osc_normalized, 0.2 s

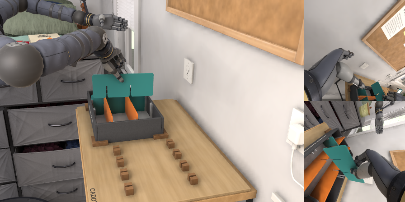R 485 -227 1015, 54 -5 -84, 16 99 5, 0, tips 16 39 124, 24 52 125, 5 52 125, -10 38 59, -21 38 54. L 600 187 1137, 7 -99 -14, -100 -6 -6, 96, tips 15 12 123, 21 -106 124, 4 -106 125, -13 -107 122, -28 -104 102. Camera 143 -1235 1373, 39 84 -39, 91 -41 2

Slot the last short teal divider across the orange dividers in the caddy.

[-0.004, 0.009, -0.015, 0.000, 0.000, 0.000, 1.00, 0.000, 0.000, 0.000, 0.000, 0.000, 0.000, 0.000, 0.000, 0.000, 0.000, 0.000, 0.000, 0.000, 0.000, 0.000, 0.000, 0.000, 0.000, 0.000, 0.000, 0.000, -1.00, 0.000, 0.000, 0.000, 0.000, 0.000, 0.000, 0.000, 0.000, 0.000, 0.000, 0.000, 0.000, 0.000, 0.000, 0.000]
